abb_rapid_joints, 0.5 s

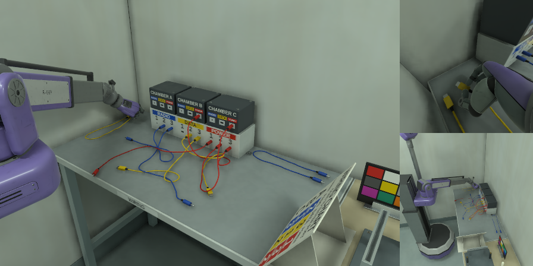R joints -43 70 279 -45 -47 130, 731 510 791, 37 47 -80, 67 -73 -13, 0, tips 18 34 104, 19 59 104, 7 32 72, -8 29 66, -16 31 57. Torso joints 714. Base. Camera -53 -734 1423, 62 63 -46, 70 -71 -2
MoveAbsJ [-43.0,70.3,279.0,-45.3,-47.0,130.1], vmax, fine, tool0;
g_MoveTo 0.0;
Set_thumb [17.6,34.1,104.4];
Set_index [18.7,59.3,103.9];
Set_middle [6.8,32.1,71.8];
Set_ring [-7.8,28.9,65.7];
Set_little [-16.4,31.4,57.4];
Set_torso [713.6];
Set_base [0.0,0.0,0.0];

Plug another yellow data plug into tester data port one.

MoveAbsJ [-44.0,70.3,204.8,-46.5,-50.4,135.1], vmax, fine, tool0;
Set_thumb [17.6,36.2,101.8];
Set_index [18.8,55.9,102.5];
Set_middle [6.8,32.2,71.3];
Set_ring [-8.0,29.3,64.0];
Set_little [-16.0,31.1,58.1];
Set_base [0.2,-0.1,0.0];
